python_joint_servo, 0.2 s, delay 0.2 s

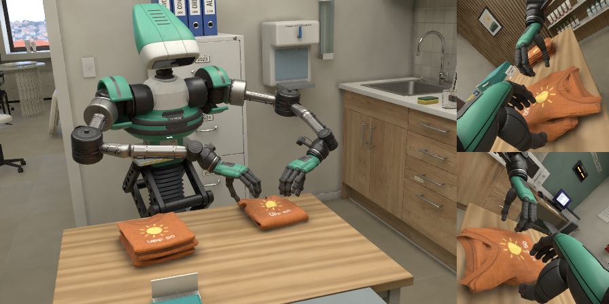R joints 80 37 -90 107 -145 36 -133, 531 49 77, 24 24 -94, 67 66 34, 54, tips 15 12 124, 21 81 125, 4 82 126, -12 82 122, -28 84 110. L joints 82 52 -88 69 143 -62 -86, 564 200 62, 3 -33 -94, -13 94 -33, 57, tips 15 -11 124, 21 -82 125, 4 -82 125, -12 -83 122, -27 -85 109. Torso joints 228. Base. Camera 1730 -707 641, -83 48 -28, 51 86 -4
right.servo_j([1.405, 0.651, -1.570, 1.866, -2.529, 0.630, -2.315])
right.gripper.move(0.054)
right.move_thumb(0.015, 0.012, 0.124)
right.move_index(0.021, 0.081, 0.125)
right.move_middle(0.004, 0.082, 0.126)
right.move_ring(-0.012, 0.082, 0.122)
right.move_little(-0.028, 0.084, 0.110)
left.servo_j([1.435, 0.906, -1.529, 1.207, 2.492, -1.089, -1.510])
left.gripper.move(0.057)
left.move_thumb(0.015, -0.011, 0.124)
left.move_index(0.021, -0.082, 0.125)
left.move_middle(0.004, -0.082, 0.125)
left.move_ring(-0.012, -0.083, 0.122)
left.move_little(-0.027, -0.085, 0.109)
torso.move(0.228)
base.move(0.000, 0.000, 0.000)

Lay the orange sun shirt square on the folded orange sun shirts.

right.servo_j([1.408, 0.620, -1.588, 1.830, -2.506, 0.632, -2.334])
right.gripper.move(0.064)
right.move_thumb(0.015, 0.007, 0.124)
right.move_index(0.021, 0.086, 0.125)
right.move_middle(0.004, 0.087, 0.125)
right.move_ring(-0.012, 0.087, 0.122)
right.move_little(-0.027, 0.088, 0.110)
left.servo_j([1.435, 0.892, -1.538, 1.202, 2.469, -1.083, -1.504])
left.gripper.move(0.065)
left.move_thumb(0.015, -0.007, 0.124)
left.move_index(0.021, -0.086, 0.125)
left.move_middle(0.004, -0.086, 0.125)
left.move_ring(-0.012, -0.087, 0.122)
left.move_little(-0.027, -0.087, 0.109)
